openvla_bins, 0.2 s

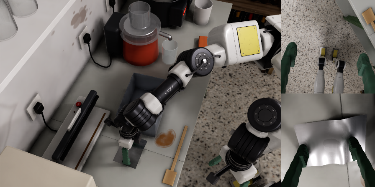R -41 237 1256, 2 60 80, 35 -75 56, 84. L 260 267 924, 2 60 80, -42 -72 55, 124. Camera 1159, -2 -61 -80

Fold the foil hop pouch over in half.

128 128 128 128 127 128 164 128 128 128 128 128 128 255
